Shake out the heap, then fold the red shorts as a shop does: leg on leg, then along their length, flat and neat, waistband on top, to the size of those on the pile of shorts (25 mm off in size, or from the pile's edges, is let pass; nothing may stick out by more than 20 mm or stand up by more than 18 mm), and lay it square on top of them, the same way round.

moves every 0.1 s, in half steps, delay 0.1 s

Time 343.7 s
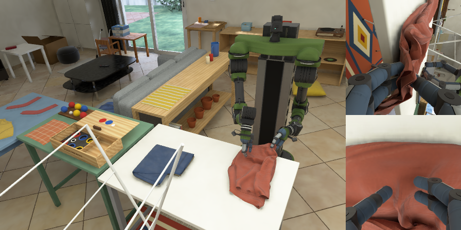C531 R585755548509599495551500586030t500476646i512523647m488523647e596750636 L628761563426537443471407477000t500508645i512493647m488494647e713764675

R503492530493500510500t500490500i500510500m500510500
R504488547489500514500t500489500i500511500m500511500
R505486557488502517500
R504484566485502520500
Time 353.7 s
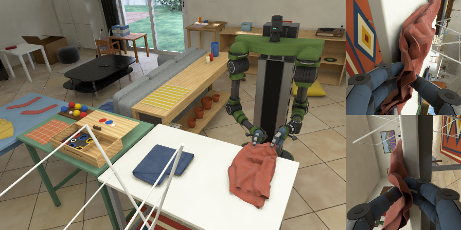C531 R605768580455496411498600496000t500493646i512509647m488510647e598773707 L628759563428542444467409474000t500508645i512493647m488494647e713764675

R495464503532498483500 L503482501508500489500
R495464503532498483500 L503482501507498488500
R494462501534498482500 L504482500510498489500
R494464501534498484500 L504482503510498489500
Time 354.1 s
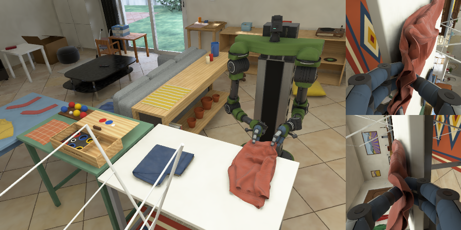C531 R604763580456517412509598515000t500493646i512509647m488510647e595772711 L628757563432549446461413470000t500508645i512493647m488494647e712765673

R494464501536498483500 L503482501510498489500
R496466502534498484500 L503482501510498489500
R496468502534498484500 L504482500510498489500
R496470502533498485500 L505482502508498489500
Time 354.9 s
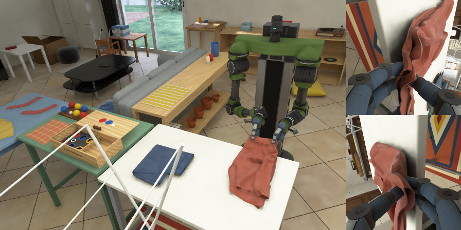C531 R603755581463552423523586546000t500494646i512509648m488510647e598773707 L629753563438561450453421462000t500508645i512493647m488494647e710767668

R498486501520498491500 L502496499503500496500
hold
R499494503
L501498502
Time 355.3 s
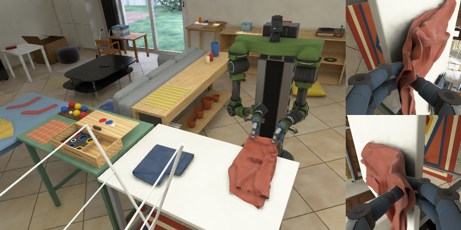C531 R603753581466561428527579555000t500494646i512510648m488511647e600773702 L629752563440563451451422460000t500508645i512493647m488494647e709768666

hold
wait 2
R499498503 L501496502
R499492503e500494500 L501492502e500494500
R499486503e500486500 L501484502e500486500
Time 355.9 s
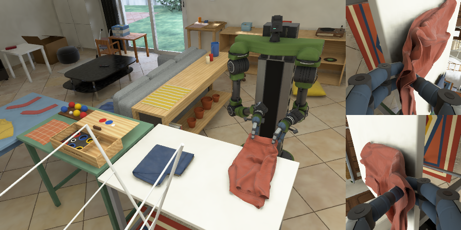C531 R603753581466561429527579555000t500494646i512510648m488511648e600773702 L629752563440563451451422460000t500508645i512493647m488494647e709768666

R501476502e500476500 L501474502e501474502
R501466502e500466500 L501466502e501466502
R501456502e500456500 L501456502e501456502
R499448503e500448500 L501448502e500448500
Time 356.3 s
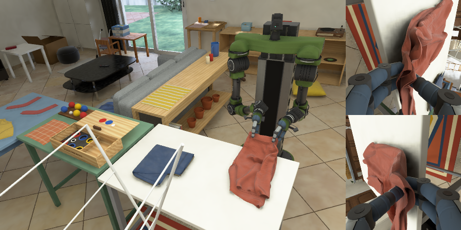C531 R603749581466561429527579555000t500494646i512510648m488511648e600770702 L629748563440563451451422460000t500508645i512493647m488494647e709765665

R499438503e501444497 L501438502e499444498
R499430503e502442495 L501430502e497444495
R501432502e502442495 L501430502e498444496
R501434502e502442495 L503432501e498442496
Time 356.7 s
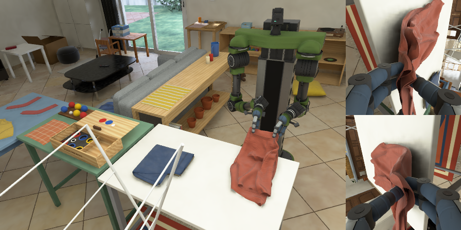C531 R603738581466561429527579555000t500494646i512510648m488511648e600760701 L629738563440563451451422460000t500508645i512493647m488494647e709755665

R501438502e500442500 L503438501e500442500
R499440503e500442500 L501440502e500442500
R499440503e500442500 L501440502e500442500
R499440503e500442500 L501438502e500442500
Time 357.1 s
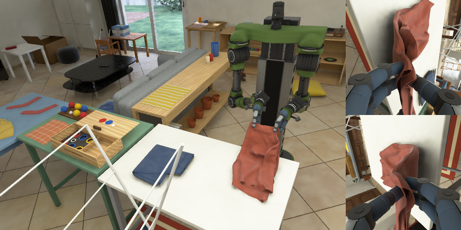C531 R603729581466561429527579555000t500494646i512510648m488511647e600751701 L629728563440563451451422460000t500508645i512492647m488494647e709746665

R499442503e500442500 L501440502e501440502
R501440502e500442500 L501438502e501440502
R501438502e500440500 L501438502e500440500
R501438502e500440500 L501438502e501440502
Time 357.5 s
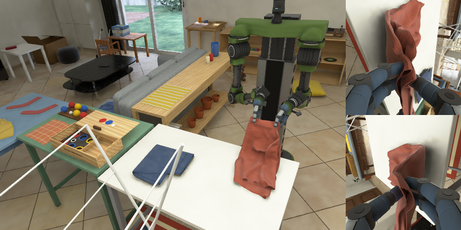C531 R603721581466561429527579555000t500494646i512510648m488511647e600744701 L629720563440563451451422460000t500508645i512492647m488494647e709739665

R499436503e500440500 L501436502e500440500
R499440503e500440500 L501438502e501440502
R499440503e499440503 L501440502e501440502
R499440503e500440500 L501438502e501440502
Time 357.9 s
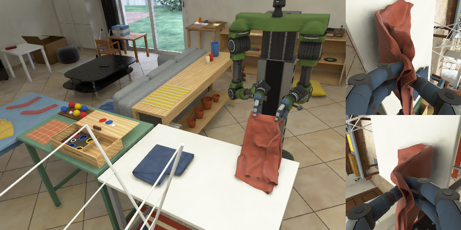C531 R603711581466561429527579555000t500494646i512510648m488511647e600732701 L629710563440563451451422460000t500508645i512492647m488494647e709728665

R499440503e500440500 L501440502e501440502
R501440502e500440500 L501440502e501440502
R501438502e500440500 L501438502e501440502
R502436504e500440500 L502436504e500440500
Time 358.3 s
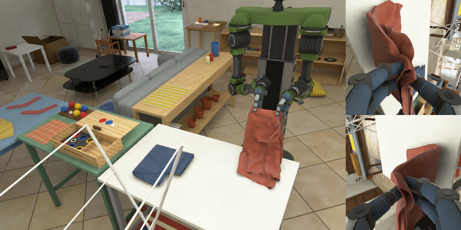C531 R603703580466561429527579555000t500494646i512510648m488511647e600726701 L629702563440563451451422460000t500508645i512492647m488494647e709721665

R500438504e500440500 L502438504e501440502
R500442504e499442503 L501440502e501440502
R499442503e500442500 L501440502e501440502
R499440503e500442500 L501438502e500440500
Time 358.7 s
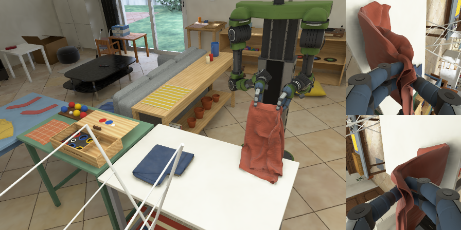C531 R603694581466561429527579555000t500494646i512510648m488511648e600716701 L629693563440563451451422460000t500508645i512492647m488494647e709712665

R501438502e501442497 L501438502e500440500
R501438502e500442500 L501438502e500440500
R501440502e500440500 L501440502e501440502
R499440503e500440500 L501438502e501440502
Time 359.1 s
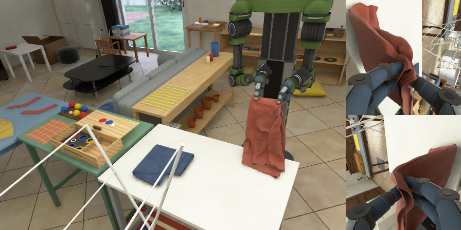C531 R603683580466561429527579555000t500494646i512510648m488511647e600705701 L629682563440563451451422460000t500508645i512492647m488494647e709700665

R499440503e500440500 L502438504e501440502
R500440504e500440500 L502438504e501440502
R500440504e500440500 L502440504e501440502
R500438504e500442500 L501438502e501440502
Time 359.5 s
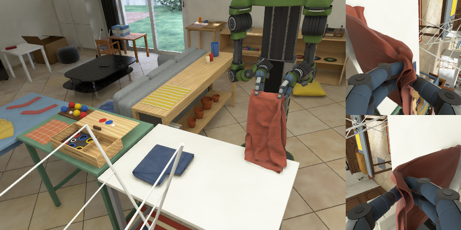C531 R603675581466561429527579555000t500494646i512510648m488511647e600698701 L629674563440563451451422460000t500508645i512492647m488494647e709693665

R501438502e500440500 L501438502e500440500
R501440502e500440500 L501440502e501440502
R501446502e499440503 L501446502e503438505
R499456503e497444508 L501456502e504442509
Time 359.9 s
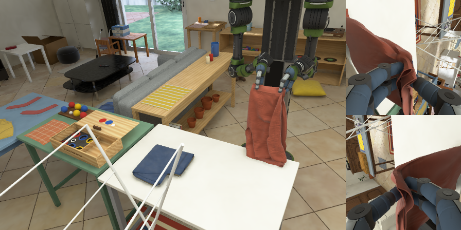C531 R603665580466561429527579555000t500494646i512510648m488511647e600686701 L629664563440563451451422460000t500508645i512492647m488494647e709682665

R500466504e498456505 L502464504e503454507
R500476504e499470503 L502474504e503468505
hold
hold
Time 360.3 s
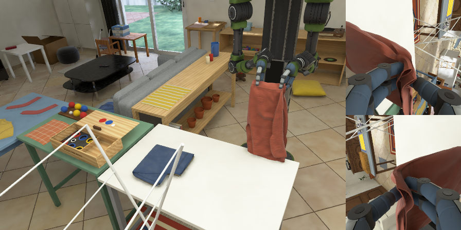C531 R603661581466561429527579555000t500494646i512510648m488511647e600681702 L629660563440563451451422460000t500508645i512492647m488494647e709676666

hold
hold
hold
R499496503
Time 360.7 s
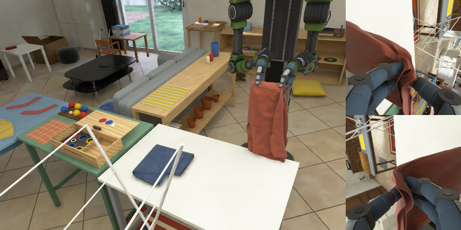C531 R603661581466561429527579555000t500494646i512510648m488511647e600680702 L629660563440563451451422460000t500508645i512492647m488494647e709675666

hold
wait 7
R503506507502500499500 L505506506501500497500
R507516514505500497500 L509514514503502496500
R512526521510498498500 L514524520504502494500
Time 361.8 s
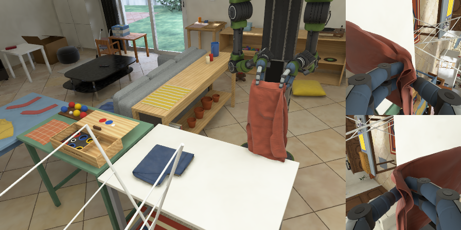C531 R603662581467562429527578556000t500494646i512510648m488511648e600680702 L630661564440564451451423460000t500508645i512492647m488494647e710675666

R514534525512498497500 L516532525506504493500
R515540528514498496500 L520538528507504490500
R514548531514498493500 L521546530508506489500
R515554533516498492500 L521552530509506487500
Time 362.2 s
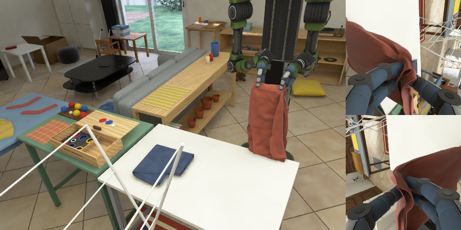C531 R605667585469567433529574561000t500494646i512510648m488511648e598680705 L632666567442568455447426458000t500508645i512492647m488494647e711673671

R514560531516498492500 L521556530509506487500
R516564530519498493500 L520560528510506484500
R515566528521498493500 L517564527512504483500
R515568526523498492500 L516566525513504481500
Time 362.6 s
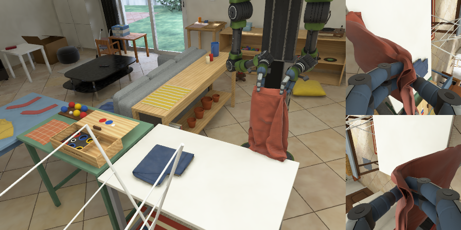C531 R608677589473574439531567568000t500494646i512510648m488511648e597680708 L635676572446574460440433456000t500508645i512492647m488494648e713671675

R512570525523498492500 L515568524515502480500
R511572524523498492500 L515568522515502480500
R510570522523498492500 L514568520513500481500
R508568518522500490500t500531480 L511566519513500481500
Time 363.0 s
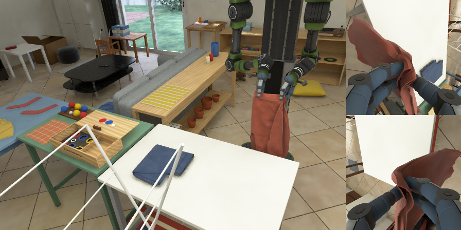C531 R610687592476581447533558574000t500494646i512510648m488511648e596680709 L637685575453581466434442453000t500508645i512492647m488494648e714671676

R506566517520500491500 L510564517511500482500
R505560515518500492500 L509560514512500483500
R504556514517498494500 L507554510511500486500
R502548510515498495500 L505546506509500487500
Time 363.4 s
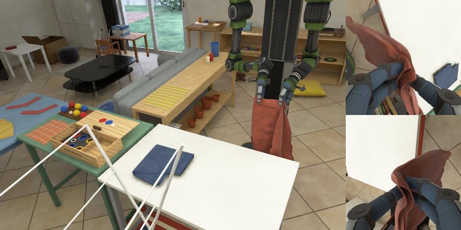C531 R611697594481587455535549580000t500494646i512510648m488511648e596680710 L638695577460587471429451449000t500508645i512492647m488494647e716670676

R502542508514498496500 L504538505507500488500
R501528506 L504526505
hold
hold
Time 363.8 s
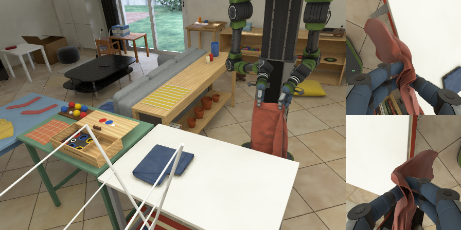C531 R612703595483590461535543583000t500494645i512510648m488511648e597680710 L639701578465590475427457447000t500508645i512492647m488494647e716671674

hold
hold
hold
hold
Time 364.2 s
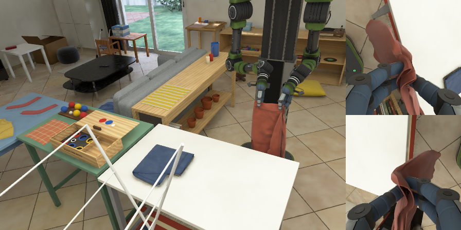C531 R612703595483591461535542583000t500494645i512510648m488511648e597680710 L639702578466591475426458447000t500508645i512492647m488494647e716671674

hold
hold
hold
hold
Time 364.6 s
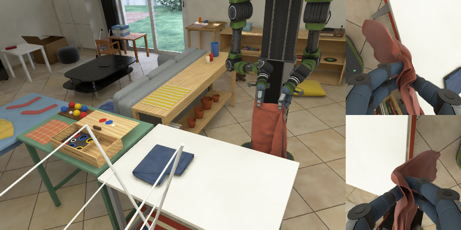C531 R612703595483591461536542583000t500494645i512510648m488511648e597680710 L639702578466591475426458447000t500508645i512492647m488494647e716671674

hold
hold
hold
hold
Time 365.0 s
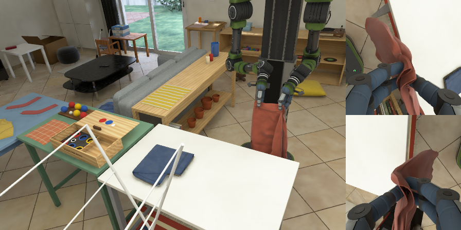C531 R612703595483591461536542583000t500494645i512510648m488511648e597680710 L639702578466591475426458447000t500508645i512492647m488494647e716671674

hold
hold
hold
hold
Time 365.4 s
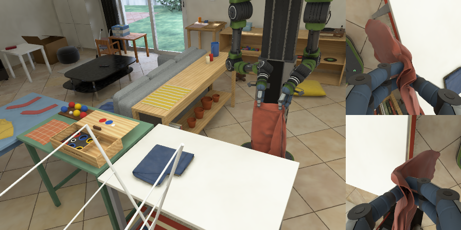C531 R612703595483591461536542583000t500494645i512510648m488511648e597680710 L639702578466591475426458447000t500508645i512492647m488494647e716671674

hold
hold
hold
hold
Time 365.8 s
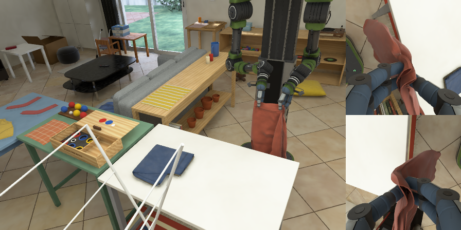C531 R612703595483591461536542583000t500494645i512510648m488511648e597680710 L639702578466591475426458447000t500508645i512492647m488494647e716671674

hold
hold
hold
hold
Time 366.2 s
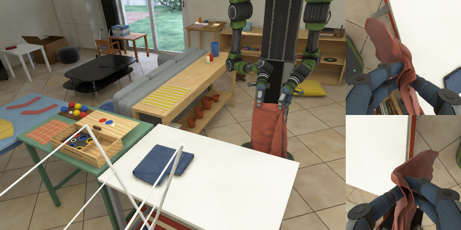C531 R612703595483591461536542583000t500494645i512510648m488511648e597680710 L639702578466591475426458447000t500508645i512492647m488494647e716671674

hold
hold
hold
hold
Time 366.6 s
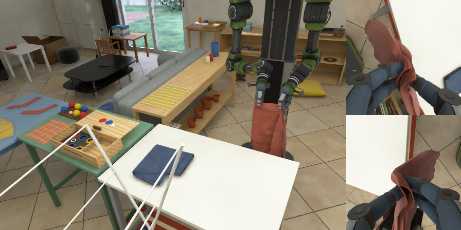C531 R612703595483591461536542583000t500494645i512510648m488511648e597680710 L639702578466591475426458447000t500508645i512492647m488494647e716671674

hold
hold
hold
hold
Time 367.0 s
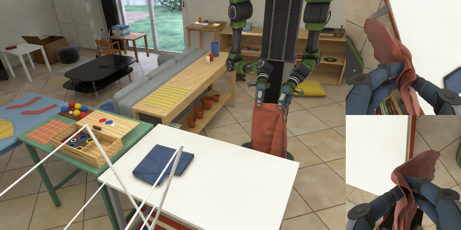C531 R612703595483591461536542583000t500494645i512510648m488511648e597680710 L639702578466591475426458447000t500508645i512492647m488494647e716671674

hold
hold
hold
hold
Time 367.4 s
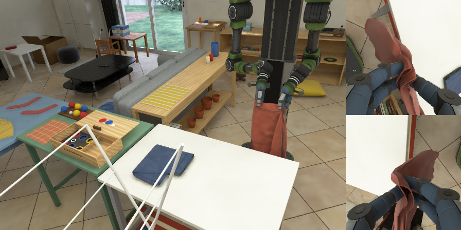C531 R612703595483591461536542583000t500494645i512510648m488511648e597680710 L639702578466591475426458447000t500508645i512492647m488494647e716671674

hold
hold
hold
hold
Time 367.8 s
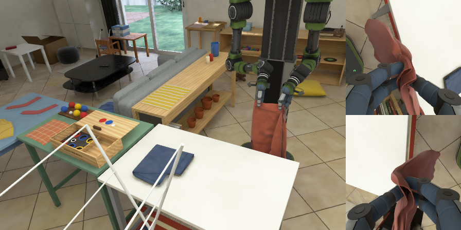C531 R612703595483591461536542583000t500494645i512510648m488511648e597680710 L639702578466591475426458447000t500508645i512492647m488494647e716671674

hold
R499500503497500504500 L500502500498500505500
R499500503496500506500 L498508501494498511500
R497500504492498511500 L499514503491498519500
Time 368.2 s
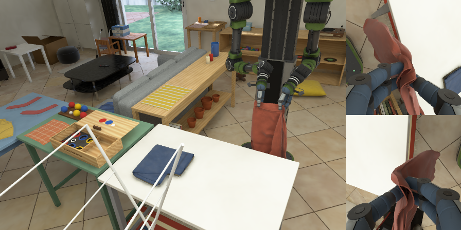C531 R612704595483590461535543583000t500494645i512510648m488511648e597680710 L639702578465590475427457447000t500508645i512492647m488494647e716671674

R496498502490498511500 L499518503489496525500
R498498501487496515500 L500520504489496529500
R499500503485496516500 L498522505488494530500
R501500502485496516500 L497522504488494532500
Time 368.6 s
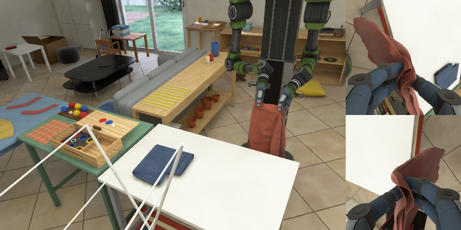C531 R611703595477586455531550581000t500494646i512510648m488511648e595679712 L638705578452582469435443449000t500508645i512492647m488494647e717668681

R501500502487496515500 L497522504488494530500
R500498500488496512500 L499520503489494527500
R500500500490496511500 L500516500490494522500
L500512500493488514500
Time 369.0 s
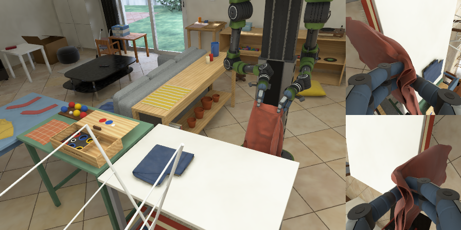C531 R611703595472581449525558578000t500494646i512510648m488511648e593679714 L637708579442572463446432451000t500508645i512492647m488494647e716666684

R501500502 L500506500497482508500
L499502503501478502500
L499500503502476499500
L499498503502474499500
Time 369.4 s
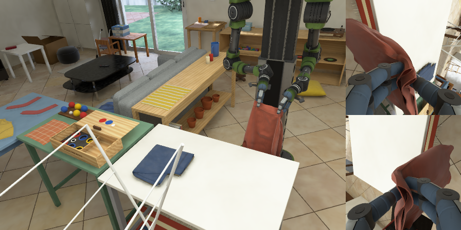C531 R611704595471580448524559577000t500494646i512510648m488511648e593679714 L637709578443570457453430446000t500508645i512492647m488494647e723665683

L499498503500474500500
L500498504500474500500
L500498504498474501500
L499498503498472501500
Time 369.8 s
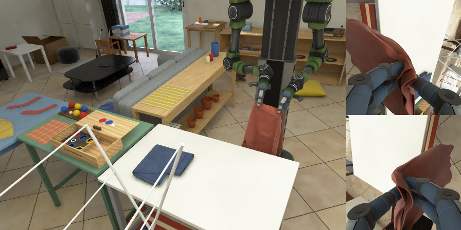C531 R611704595471580448524559577000t500494646i512510648m488511648e593679714 L637709579450571450461430440000t500508645i512492647m488494647e732664676

L499498503498472501500
L499498503498472501500
L499500503496472502500
L499500503496474502500
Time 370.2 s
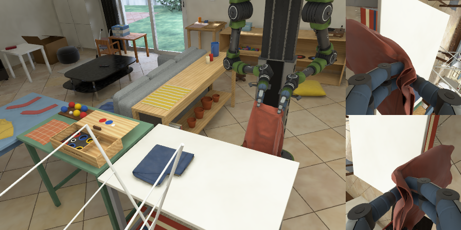C531 R611704595471580448524559577000t500494646i512510648m488511648e593679714 L637709579456570444469429436000t500508645i512492647m488494647e737665668

L499500503496476502500
L499498503496480500500
L499498503496484500500
hold
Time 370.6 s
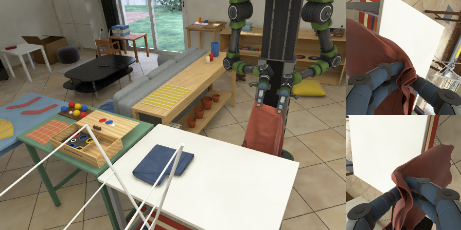C531 R611704595471580448524559577000t500494646i512510648m488511648e593679714 L637709579463568437478428434000t500508645i512492647m488494647e740667657

hold
L502500499500496500500
hold
hold
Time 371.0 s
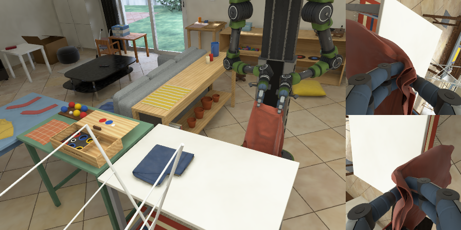C531 R611704595471580448524559577000t500494646i512510648m488511648e593679714 L637709579465568436480427434000t500508645i512492647m488494647e740667655

hold
hold
L501498502
hold
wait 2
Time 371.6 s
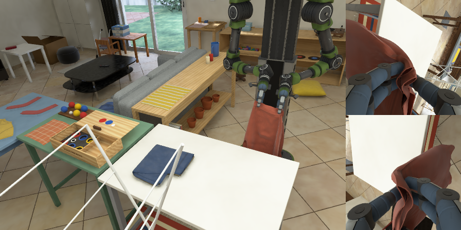C531 R611704595471580448524559577000t500494646i512510648m488511648e593679714 L637709579465568436480427434000t500508645i512492647m488494647e740667655

hold
hold
hold
hold
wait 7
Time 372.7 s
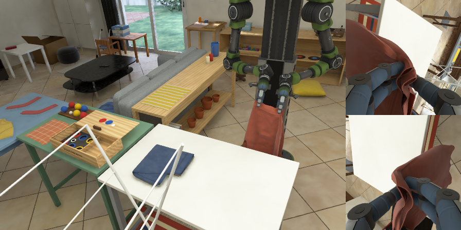C531 R611704595471580448524559577000t500494646i512510648m488511648e593679714 L637709579465568436480427434000t500508645i512492647m488494647e740667655

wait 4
R499444503 L500448500
R499400503 L500402500
R499398503 L502400499
R500446504 L502446499
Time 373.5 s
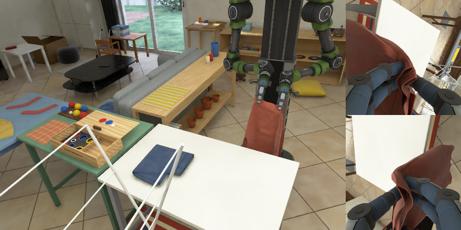C531 R611695595471580447524559577000t500494646i512510648m488511648e593679713 L637701579465568436480428434000t500508645i512492647m488494647e740667655

R499552503 L502550499
R499636503 L500636500
R497644504 L500642500
R496592502 L499590498
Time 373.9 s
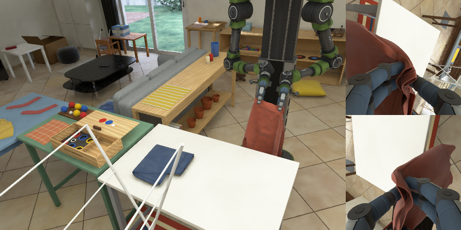C531 R611702595470580448524559577000t500494646i512510648m488511648e594679713 L637708579465568436480428434000t500508645i512492647m488494647e740667656

R486502484 L489500481
R481442474 L482442471
R500454504 L501456502
R524500546 L527502543
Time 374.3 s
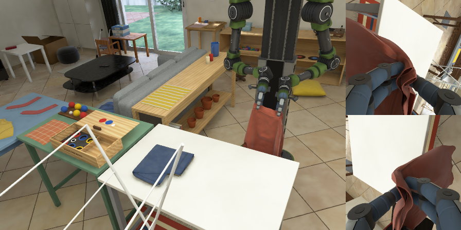C531 R610703592471580448524559577000t500494646i512510648m488511648e594679713 L635709576465568436480428434000t500508645i512492647m488494647e736669656

R532528558 L537528556
R520520539498500501500 L526518536
R495474494 L496472491
R472440460 L475438456
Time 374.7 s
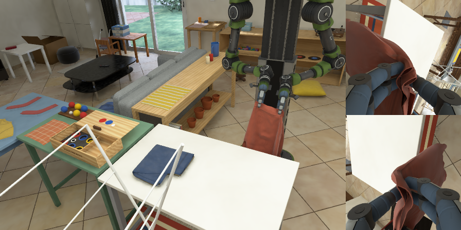C531 R613706598471580447523560577000t500494646i512510648m488511648e591678716 L639712582465568436480427434000t500508645i512492647m488494647e742666653

R475456465 L478456462
R489496490 L491494486
R502520508 L504520505
R504520514
